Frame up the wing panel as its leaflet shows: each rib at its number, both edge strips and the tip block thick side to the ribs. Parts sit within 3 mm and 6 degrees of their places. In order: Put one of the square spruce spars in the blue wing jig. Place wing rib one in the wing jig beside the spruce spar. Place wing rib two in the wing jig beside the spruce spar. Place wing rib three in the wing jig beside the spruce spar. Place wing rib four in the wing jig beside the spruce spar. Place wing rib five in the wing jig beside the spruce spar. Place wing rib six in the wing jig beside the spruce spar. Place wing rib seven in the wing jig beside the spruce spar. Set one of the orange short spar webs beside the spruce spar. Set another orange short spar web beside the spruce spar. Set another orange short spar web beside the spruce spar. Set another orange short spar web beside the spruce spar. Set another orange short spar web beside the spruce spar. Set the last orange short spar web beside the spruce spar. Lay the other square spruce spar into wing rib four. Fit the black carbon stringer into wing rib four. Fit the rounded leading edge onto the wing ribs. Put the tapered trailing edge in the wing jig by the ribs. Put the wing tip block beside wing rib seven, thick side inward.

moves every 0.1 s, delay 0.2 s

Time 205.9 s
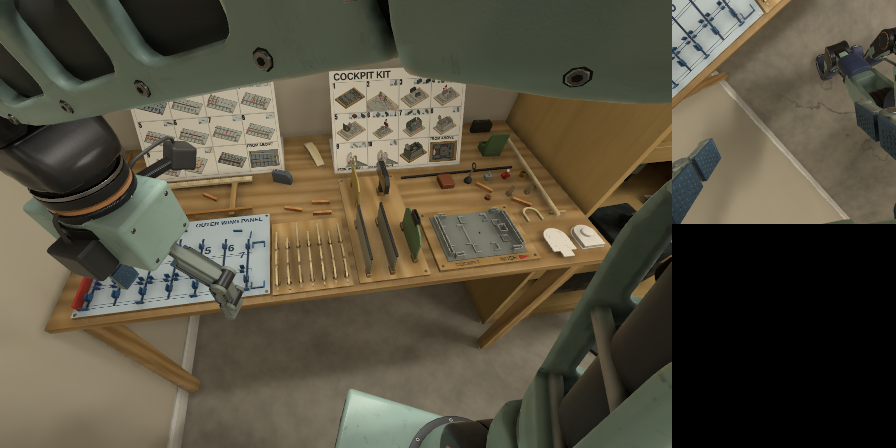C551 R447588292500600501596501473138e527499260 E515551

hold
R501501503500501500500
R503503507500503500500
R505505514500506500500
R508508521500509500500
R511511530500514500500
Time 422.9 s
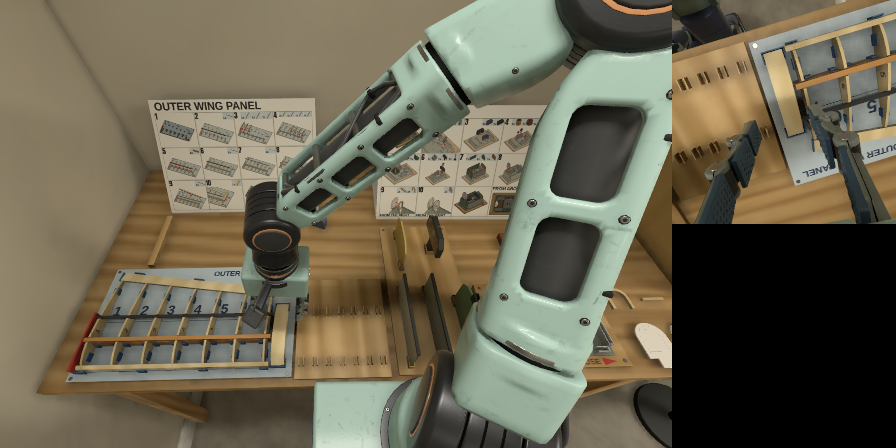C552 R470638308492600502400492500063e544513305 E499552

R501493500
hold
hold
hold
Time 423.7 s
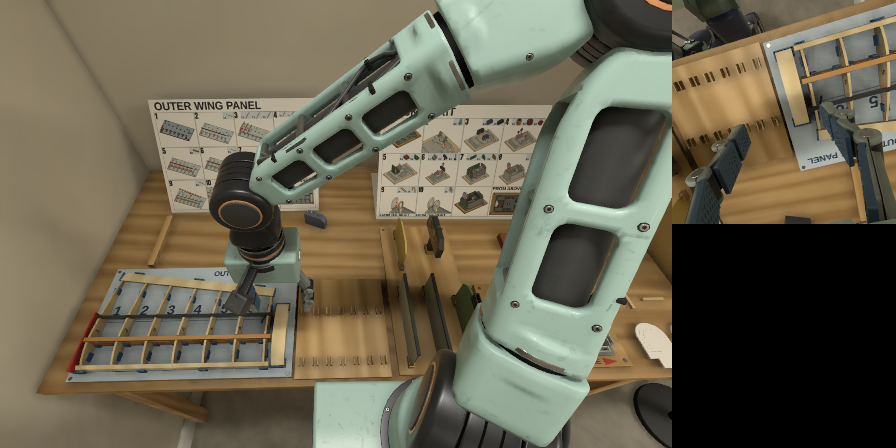C552 R471630307500600500400500500080e544512303 E499552

hold
hold
hold
hold
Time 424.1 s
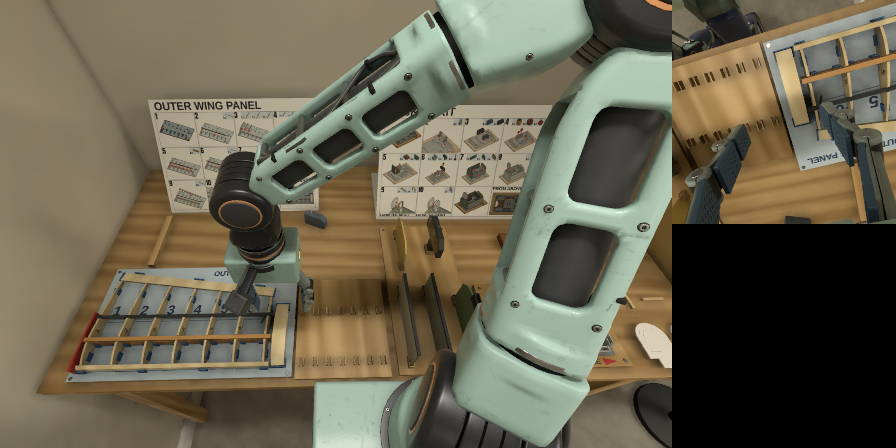C552 R471630307500600500400500500080e544512303 E499552

done
